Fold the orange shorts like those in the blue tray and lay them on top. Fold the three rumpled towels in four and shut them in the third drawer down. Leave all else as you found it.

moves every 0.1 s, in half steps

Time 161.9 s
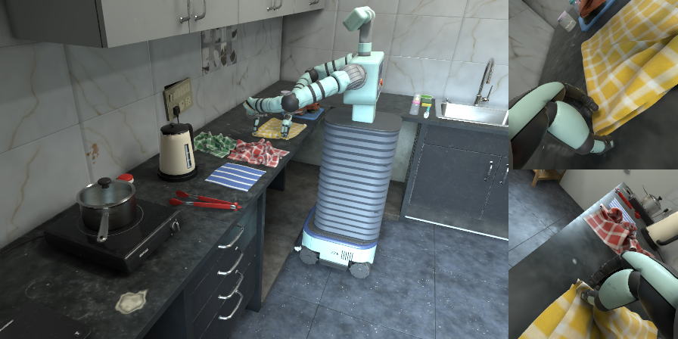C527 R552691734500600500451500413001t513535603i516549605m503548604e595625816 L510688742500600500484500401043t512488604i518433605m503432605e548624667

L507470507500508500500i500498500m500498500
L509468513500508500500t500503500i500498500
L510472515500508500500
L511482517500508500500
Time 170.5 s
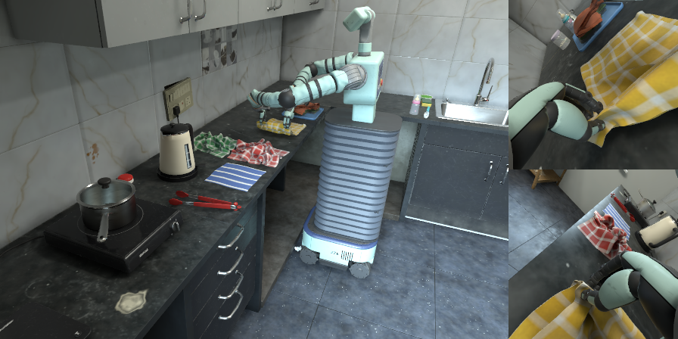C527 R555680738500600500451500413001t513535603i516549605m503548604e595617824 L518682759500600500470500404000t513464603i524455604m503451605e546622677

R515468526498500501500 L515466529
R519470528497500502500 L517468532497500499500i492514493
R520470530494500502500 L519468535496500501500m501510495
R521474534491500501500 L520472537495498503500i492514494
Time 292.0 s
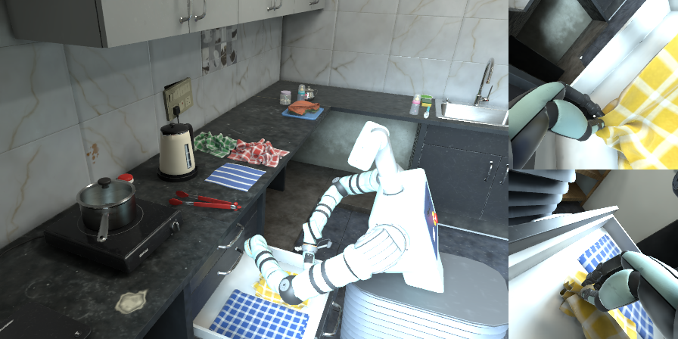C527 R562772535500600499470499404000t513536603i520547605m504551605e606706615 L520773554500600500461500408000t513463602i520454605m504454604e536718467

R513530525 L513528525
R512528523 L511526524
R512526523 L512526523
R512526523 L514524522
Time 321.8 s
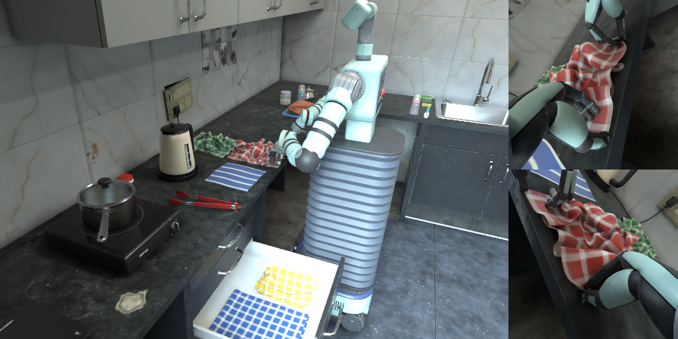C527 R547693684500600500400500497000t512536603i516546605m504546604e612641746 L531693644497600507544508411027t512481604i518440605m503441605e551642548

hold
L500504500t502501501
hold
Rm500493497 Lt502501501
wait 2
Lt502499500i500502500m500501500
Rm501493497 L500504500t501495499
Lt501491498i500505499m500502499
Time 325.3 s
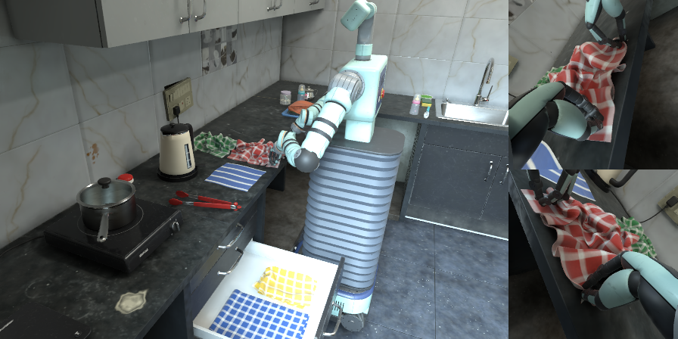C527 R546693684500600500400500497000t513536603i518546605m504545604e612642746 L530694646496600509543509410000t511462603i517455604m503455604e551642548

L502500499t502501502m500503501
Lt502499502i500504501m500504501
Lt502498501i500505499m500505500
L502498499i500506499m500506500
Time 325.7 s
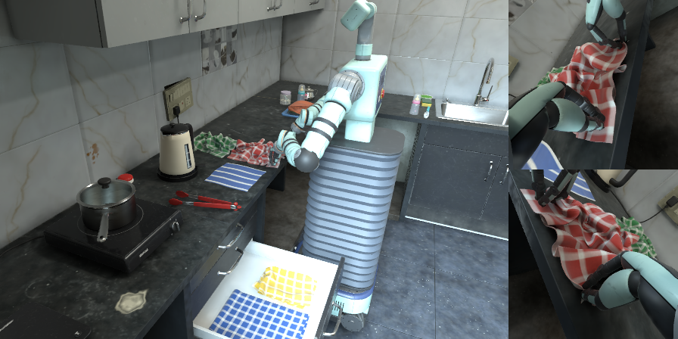C527 R546693684500600500400500497000t513536603i518546605m504545604e612642746 L531693646496600509543510410000t511462605i518456606m503457606e551642548

R502498499 L504494498i500505499m500504499
L504488498t501507499i500497500m500496499
L504484498t501507500i500498499m501497498
L504486498501498502500t501503499i500498500m500497499
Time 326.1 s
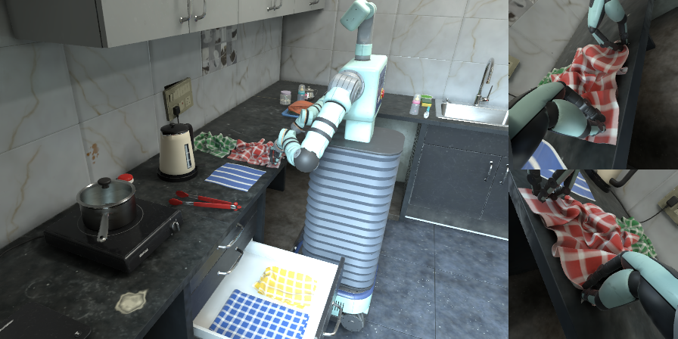C527 R546693684500600500400500497000t513536603i518546605m504545604e612642746 L531691645496600509543509410000t512467605i518457606m503455605e551641548

L506492498503494503500t501503500i500494500m500497500
Rm500493496 L505498496506492504500t501503500i500492501m500496501
L507498495506490504500t501505500i500491500m500495500
L507498497506490504500t500503500i500492500
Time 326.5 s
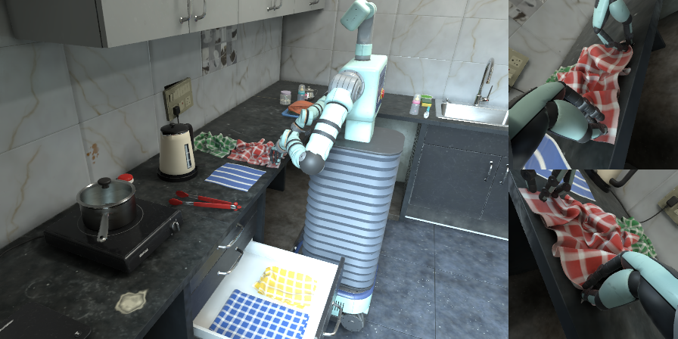C527 R546693684500600500400500497000t513536603i518546605m504545604e612642746 L532691645493599512549514414006t513471605i518452607m503451605e555643546

L507498497506490504500t500505500i500494499m500495500
L509498496506492504500t500503500i500497499m500497500
L509500496507492506500t500505500i500496499m500496500
L507500497507490506500i500496500m500497500
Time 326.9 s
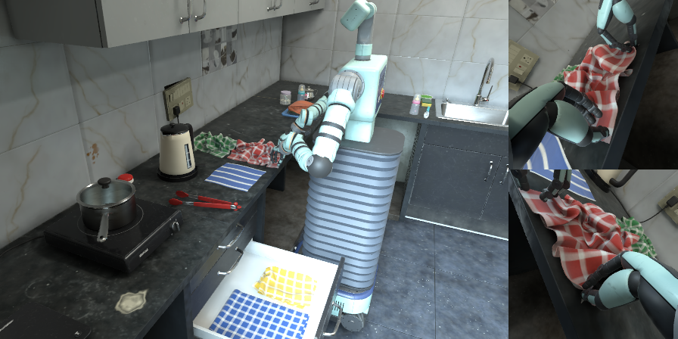C527 R546693684500600500400500497000t513536603i518546605m504545604e612642746 L533691644489598517554520418016t513475605i518447605m503446605e562646545

L507498495506490504500t500505500i500494500m500495500
L506498498506492504500t500504500
L504498498506492504500t500509500i500492500m500491500
L504500498503492503500i500493500
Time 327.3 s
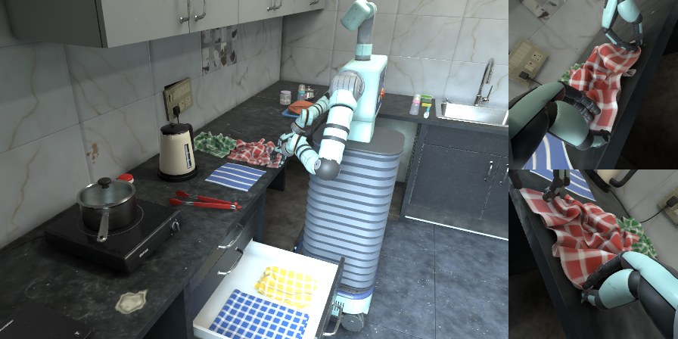C527 R546693684500600500400500497000t513536603i518546605m504545604e612642746 L533691643485597520559525423030t513482605i518439605m503439605e569648545

L504502500
L503504501
L500504500
L502502499
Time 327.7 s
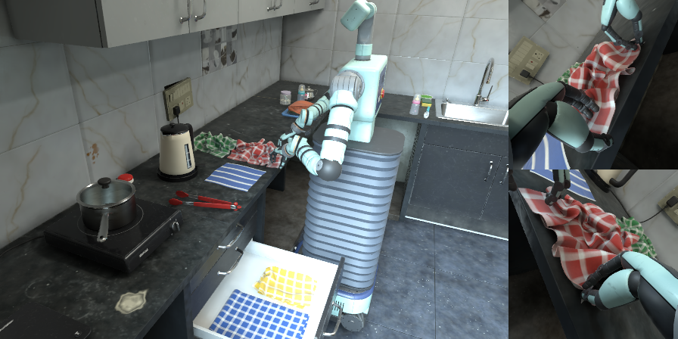C527 R546693684500600500400500497000t513536603i518546605m504545604e612642746 L533692643485597520560525424037t512485605i518436605m503436605e571649545

L502500499
hold
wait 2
L502502499
L502508499
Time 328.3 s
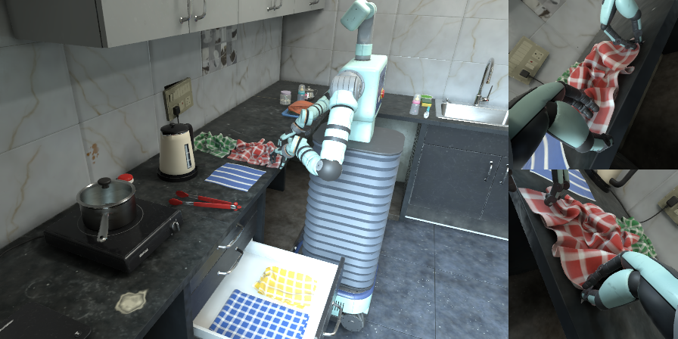C527 R546693684500600500400500497000t513536603i518546605m504545604e612642746 L534693643484597520559525424037t512486605i518436605m503436605e571649545

L503508501
L503508501
L502506499
hold
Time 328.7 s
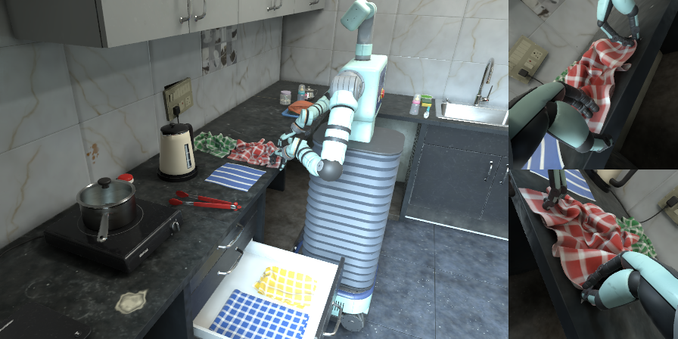C527 R546693684500600500400500497000t513536603i518546605m504545604e612642746 L534695643484597520559526424037t512486605i518436605m503435605e572649545

hold
Lm501501501
Li500501500
hold
L503502501
Lm500501501
hold
Lt500499500
L504502498t500495499i500503500m500502500
Lt500497500m500503500
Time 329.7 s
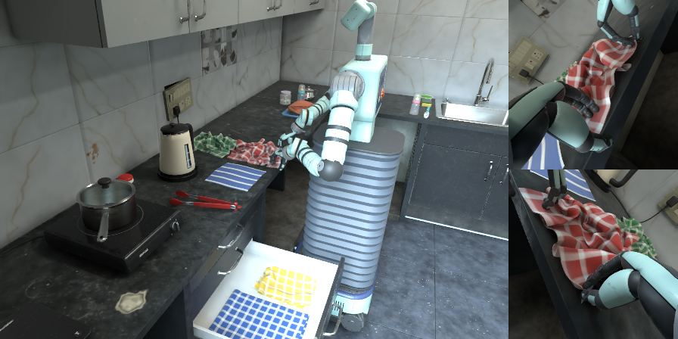C527 R546693684500600500400500497000t513536603i518546605m504545604e612642746 L534695643484597520559526424036t513485605i518437605m503435605e572649545

L503500497t500495499m500503499
L505500496t501489498i500507499m500506499
Lt500499500i500503500m500504500
L505500496t500495499i500505499m500502500
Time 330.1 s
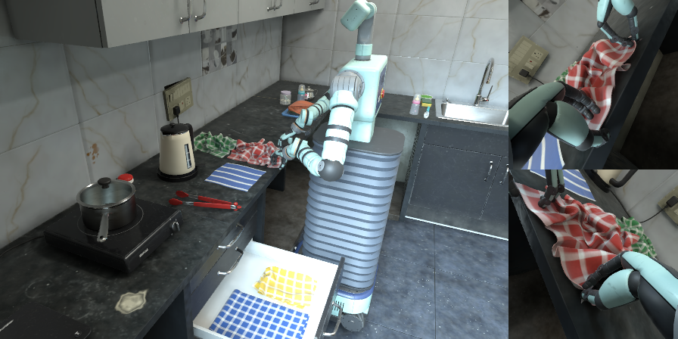C527 R546693684500600500400500497000t513536603i518546605m504545604e612642746 L534695643484597521559526424025t513478604i518440605m503439605e573649545

Lt501485496i499512497m500505499
L503502497t503474490i499519494m500509497
L503502497t503475490i499518494m500510497
L501504497t501481493i500511497
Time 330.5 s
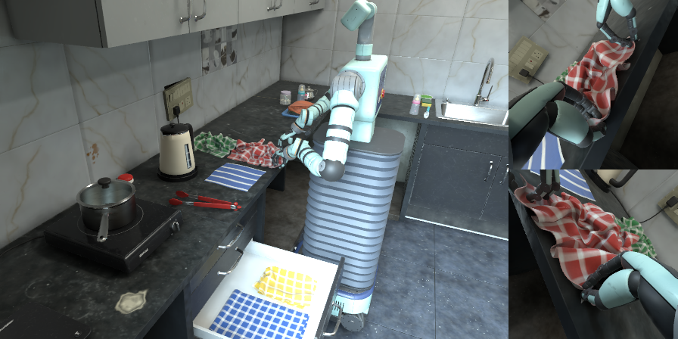C527 R547693684500600500400500497000t513536603i518546605m504545604e612642746 L535695642484597520559526424004t515468601i517455601m503447602e573649544

L499502498t500486494m500503500
Lt500485494i500506499m500503501
L500502500t500487495
Lt500488495i500506499
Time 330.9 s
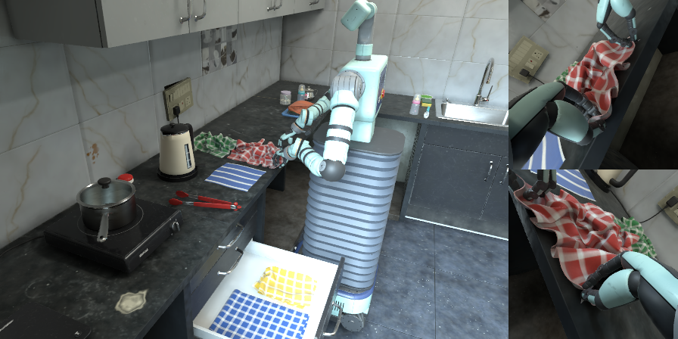C527 R546693684500600500400500497000t513536603i518546605m504545604e612642746 L535694642484597520559526424001t515465602i517454602m503450603e574649544

L501502497t499489496m500502500
Lt499490497i500505499
Lt499491497
L502502499t500488495i499508497m501503499
Lt500486494i499509497
Lt501483492i499512496m500505499
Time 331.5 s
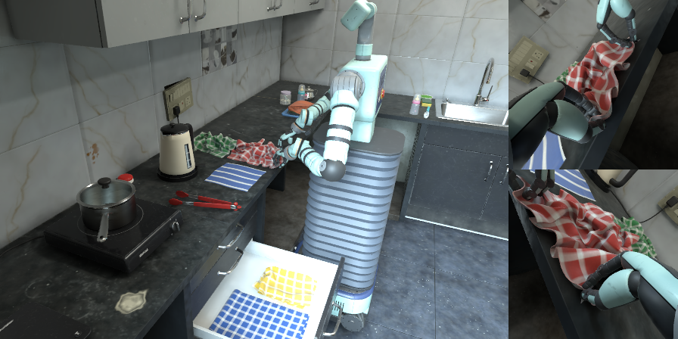C527 R546693684500600500400500497000t513536603i518546605m504545604e612642746 L536694641484597520559526424000t515465602i517454603m504451603e574648543

L499500498t501479489i500514494m500506498
Lt502478488i500516493
Lt502477488m500506498
L500502500
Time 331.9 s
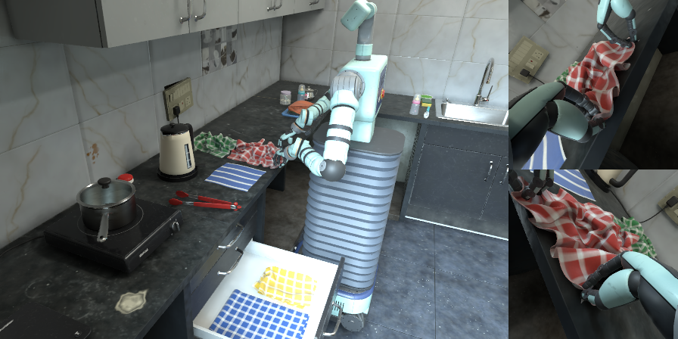C527 R546693684500600500400500497000t513536603i518546605m504545604e612642746 L536694641484597520559526424000t515464602i517455604m503453603e574648543

Lt502477488i499516493
Lm501506497
Lt502477487i500517492
Lt502476487m501507497
L499502498
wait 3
R500492500 L497494499497502499500i500517492
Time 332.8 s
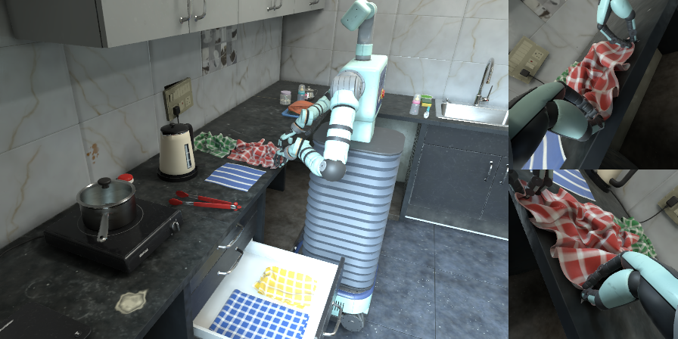C527 R546693684500600500400500497000t513536603i518546605m504545604e612642746 L536694641484597520559526424000t514463603i516456604m504454604e574648543

R501486502 L496488502
R499480503 L497480503497502497500t501480490i500515493m500506497
R501476502 L497474503497504497500t500487494i499510495m500504498
R502472504 L497468503497504497500t499491497i499507497m500503499
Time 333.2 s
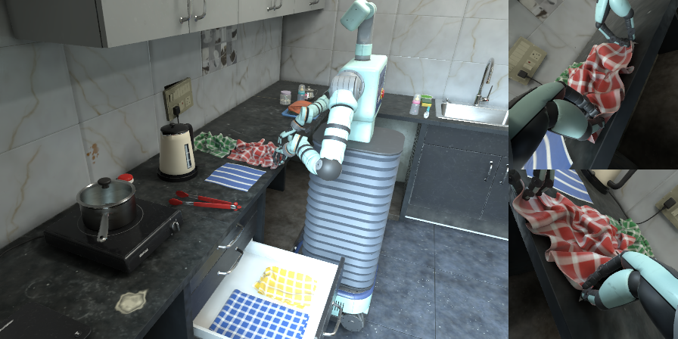C527 R546690685500600500400500497000t513536603i518546605m504545604e612641747 L535691642487597518558523422000t515462603i518455605m503453604e570647543

R500468504 L496466502495504498500
R501462508 L492460506494504496500
R501456513 L487454510493504494500
R502448519e492472523 L482446514491504495500
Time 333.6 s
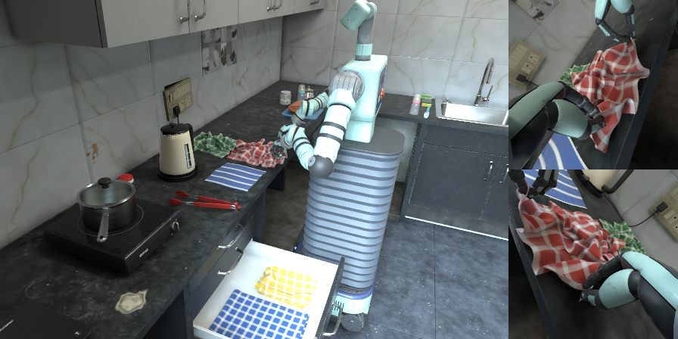C527 R546682687500600500400500497000t513536603i518546605m504545604e611638750 L533682643490598514556517419000t515462603i518455605m503453604e562646545

R502440525 L477438517491504495500
R502434530 L475434517491504495500
R500432530 L475432517491504495500
R502434530 L477432517491504493500
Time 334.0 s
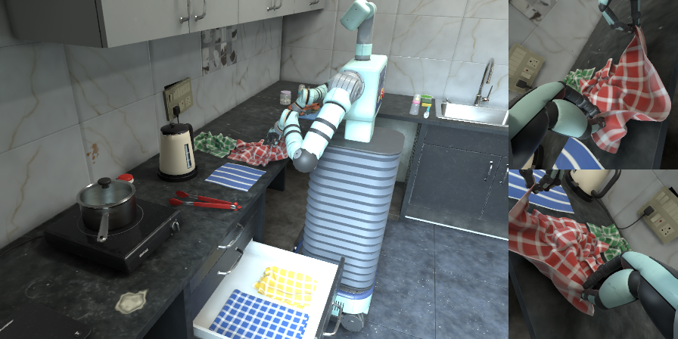C527 R546668693500600500400500497000t513536603i518546605m504545604e610630756 L527668647494600508554510417000t515462603i518455605m503453604e548643551

R501436528 L479434516493504494500t500488494i499511495m500505498
R500436524 L484436513494504496500t500485493i499513495m500506498
R499436522 L487436510t500491497i499509497m500504499
R497434523 L486434508497502497500
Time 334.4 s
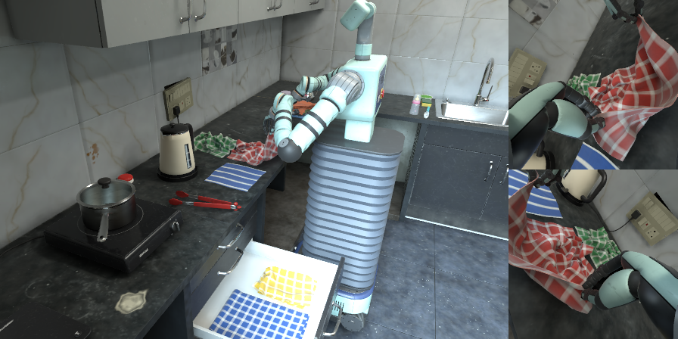C527 R546654699500600500400500497000t513536603i518546605m504545604e609620762 L523654650497600503552504415000t515462603i518455605m503454605e535636558

R497434523 L488434507497502497500t499490496
R498438520 L491438508497502499500i499510496m501504498
R497444519 L492442508497504499500
R497454514 L493452505
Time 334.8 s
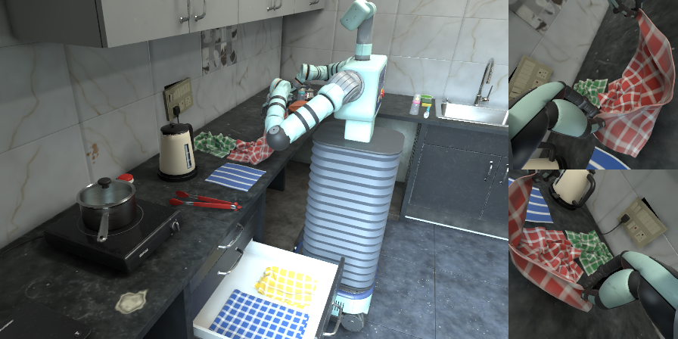C527 R545641704500600500400500497000t513536603i518546605m504545604e609609766 L520641651499600501550501414000t515462603i518455606m503454605e525626563

R500464511 L495464504498502496500
R502478504 L498480501
hold
R502498499
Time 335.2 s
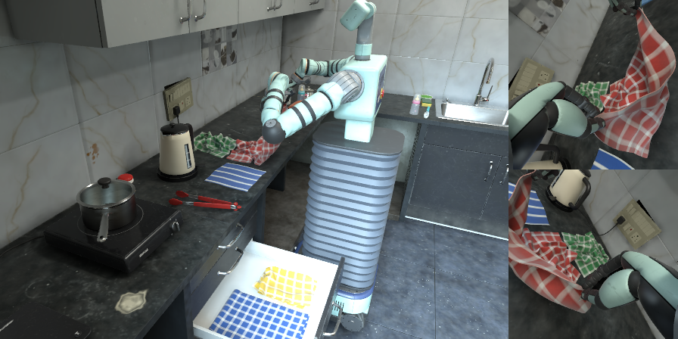C527 R544636705500600500400500497000t513536603i518546605m504545604e609605767 L519637652500600500550500413000t515462603i518455606m504454605e522622564

hold
hold
hold
hold
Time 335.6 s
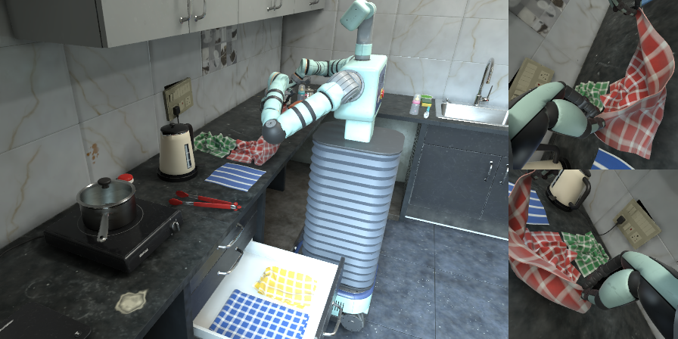C527 R545636705500600500400500497000t513536603i518546605m504545604e609605767 L519637652500600500550500413000t515462603i518455606m504454605e522622564

hold
hold
hold
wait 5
R502480504499500498500 L502478499498500501500
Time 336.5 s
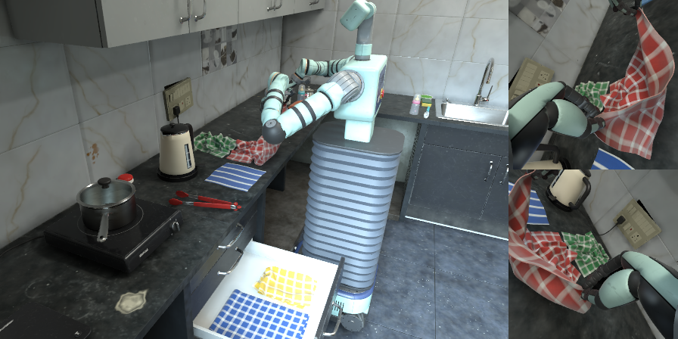C527 R545636706500600500400500497000t513536603i518546605m504545604e609605767 L519636652500600500550500413000t515462603i518455606m504454605e522622564

R503460507498502496500 L501460497497500499500
R504450509498502496500 L499450498498500496500
R505444511498502496500 L499442498
R505438511498502496500 L498434496498500496500
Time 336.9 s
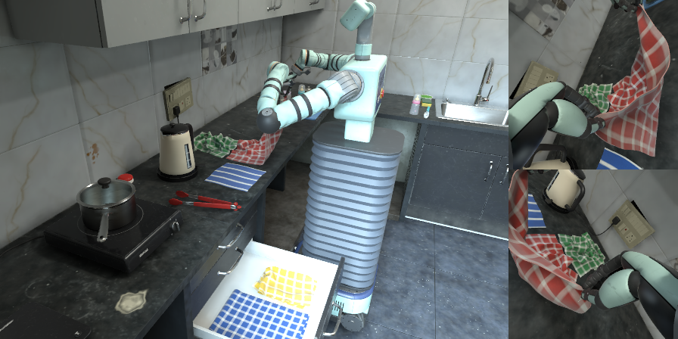C527 R545625708503600499400503498000t513536603i518546605m504545604e608596769 L519625651502600498550498413000t515462603i518455606m504454605e517612565

R505432511498502496500 L498432496e479444507
R504430514498502496500 L498430496498500496500e482446508
R503430512 L498430494e485444506
R504434509498502496500 L498432496499500498500e488444507
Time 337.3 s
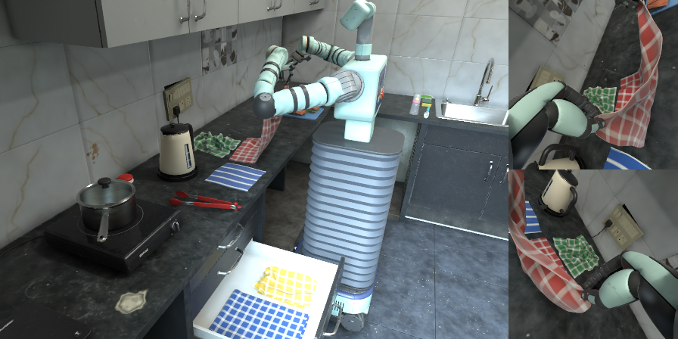C527 R546610711505600498400505500000t513536603i518546605m504545604e609584770 L518610651504600497550496413000t515462603i518455606m504454605e513599566

R505436507498502496500 L498434496498500496500e490446507
R504436505498500496500 L500436496498500496500e493450503
R504436505498502496500 L502436495498500496500e495450504
R505434502498502496500 L502434495498500496500e498446505
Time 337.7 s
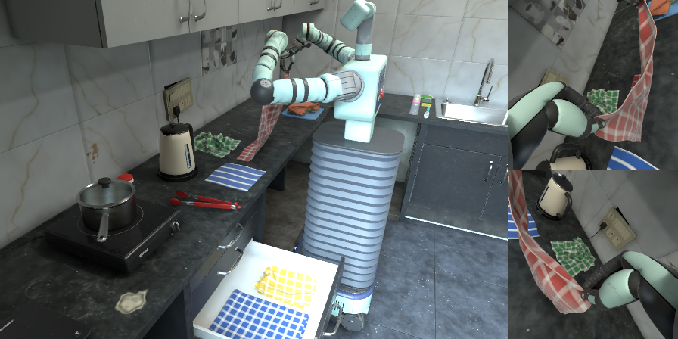C527 R546596712508600496400508501000t513536603i518546605m504545604e610574770 L518596650507600496549493413000t515462603i518455606m504454605e511586567

R507432501498502494500 L504432494498500496500e499448507
R507432501 L504432494498500494500e499452509
R507434501498500496500 L504434494498500494500
R507436501498500496500 L504436494498500496500
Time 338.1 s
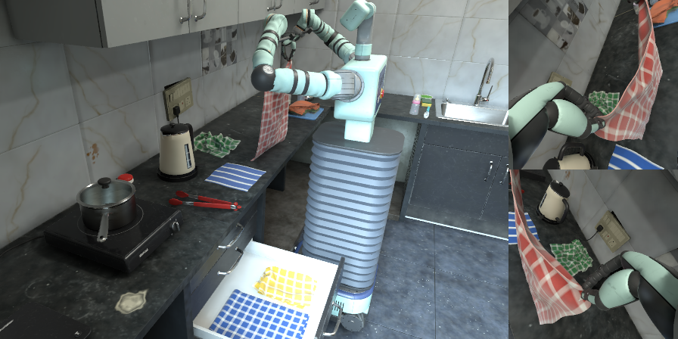C527 R547581713511599494401511501000t513536603i518546605m504545604e610565768 L518581649511599494549490414000t515462603i518454606m504454605e511575569

R506440499498502496500 L504440494498500496500
R506444499498502496500 L504446494
R504450500498502496500 L504452494498500496500
R504460500498502496500 L505460496498500496500
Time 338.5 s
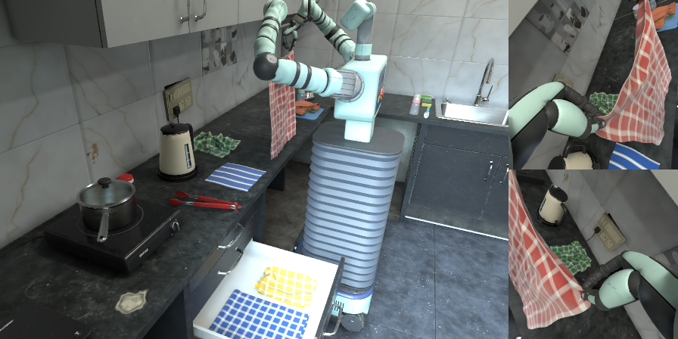C527 R548570713514599493401514503000t513536603i518546605m504545604e610557765 L519570648514599493549487414000t515462603i518454606m504454605e513565570

R504470500498500496500 L503468497498500496500
R504482498
L502494499
hold
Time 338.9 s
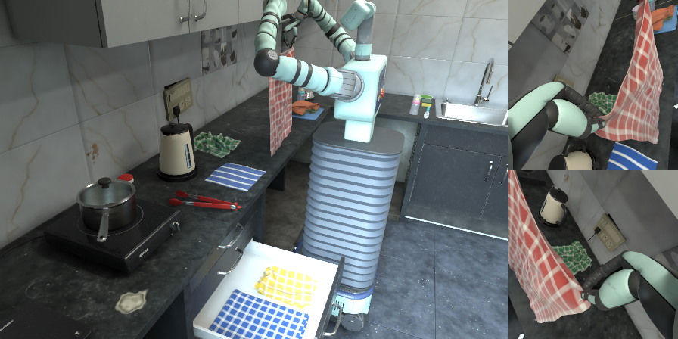C527 R549567713515598492401516503000t513536603i518546605m504545604e609555764 L519567648515599492549486414000t515462603i518454606m504454605e514562570

R502498499 L504496498
hold
hold
hold
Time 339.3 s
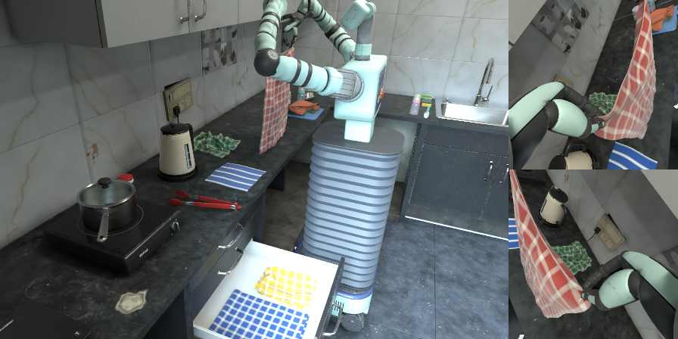C527 R549567713515598492401516503000t513536603i518546605m504545604e609555764 L519567647515599492549486414000t515462603i518454606m504454605e514562570

hold
L502498499
hold
hold
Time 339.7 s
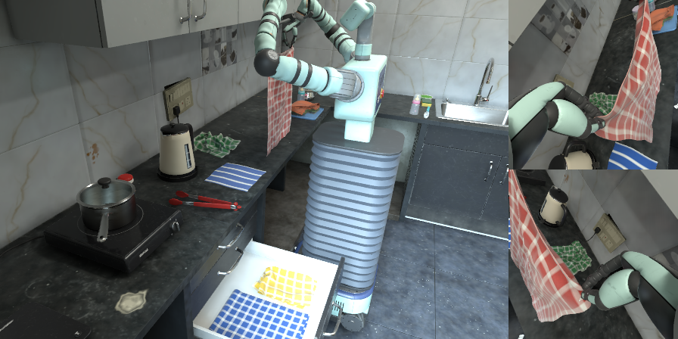C527 R549567713515598492401516503000t513536603i518546605m504545604e609555764 L519567648515599492549486414000t515462603i518454606m504454605e514562570

hold
hold
hold
hold
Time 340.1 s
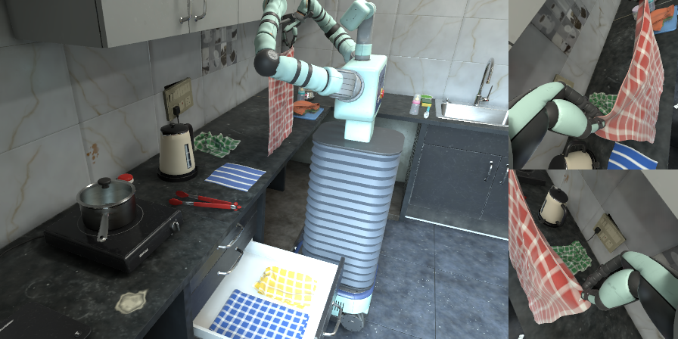C527 R549567713515599492401516503000t513536603i518546605m504545604e609555764 L519567648515599492549486414000t515462603i518454606m504454605e514562570

hold
hold
hold
hold
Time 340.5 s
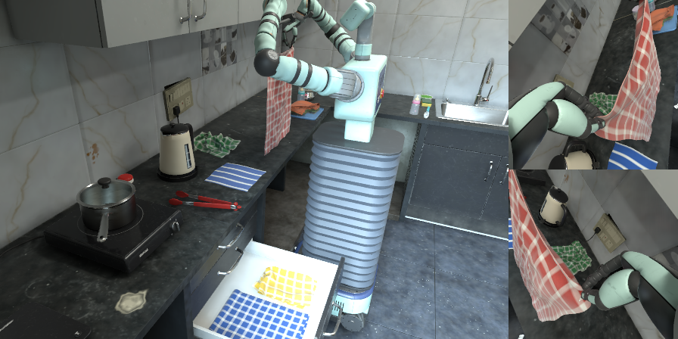C527 R549567713515599492401516503000t513536603i518546605m504545604e609555764 L519567648515599492549486414000t515462603i518454606m504454605e514562570

hold
hold
hold
hold
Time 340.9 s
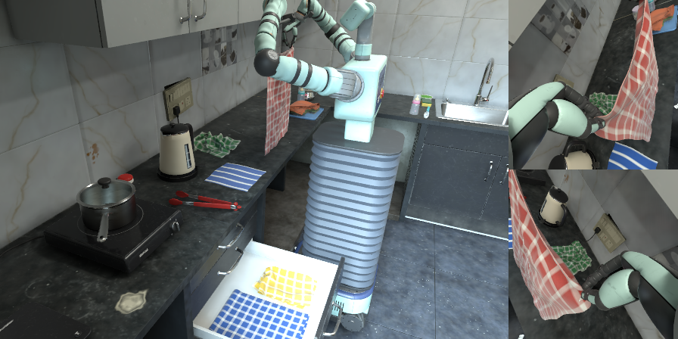C527 R549567713515599492401516503000t513536603i518546605m504545604e609555764 L519567648515599492549486414000t515462603i518454606m504454605e514562570

hold
hold
hold
hold
